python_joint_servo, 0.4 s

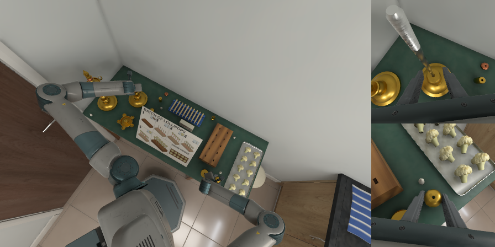R joints 86 5 -131 117 -137 79 -39, 510 -26 22, 49 -10 -87, -20 -98 0, 45. L joints 66 113 -94 115 52 -56 89, 293 788 160, 19 46 -87, 93 -37 0, 52. Torso joints 778. Base. Camera 214 106 1227, 24 25 -94, 87 -49 9
right.servo_j([1.508, 0.084, -2.278, 2.040, -2.392, 1.373, -0.676])
right.gripper.move(0.045)
left.servo_j([1.148, 1.970, -1.647, 2.009, 0.914, -0.982, 1.558])
left.gripper.move(0.052)
torso.move(0.778)
base.move(0.000, 0.000, 0.000)

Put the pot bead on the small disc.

right.servo_j([1.538, 0.092, -2.261, 2.074, -2.368, 1.386, -0.677])
right.gripper.move(0.035)
left.servo_j([1.147, 2.000, -1.607, 2.054, 0.936, -1.019, 1.548])
